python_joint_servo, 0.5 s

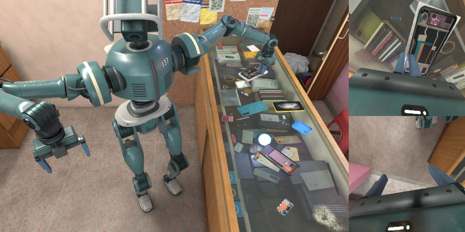R joints 31 106 -11 126 -66 98 -148, 285 -387 261, 0 0 -100, 0 100 0, 110. L joints 80 114 -113 56 112 -67 29, 41 777 29, -1 0 -100, -100 -5 1, 13. Torso joints 462. Base. Camera 813 -291 882, -61 34 -72, 50 86 -2
right.servo_j([0.540, 1.850, -0.186, 2.200, -1.156, 1.717, -2.583])
right.gripper.move(0.110)
left.servo_j([1.397, 1.998, -1.968, 0.974, 1.957, -1.173, 0.507])
left.gripper.move(0.013)
torso.move(0.462)
base.move(0.000, 0.000, 0.000)

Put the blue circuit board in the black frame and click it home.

right.servo_j([0.539, 1.850, -0.185, 2.200, -1.156, 1.717, -2.582])
left.servo_j([1.332, 2.033, -1.838, 1.008, 1.924, -1.240, 0.525])
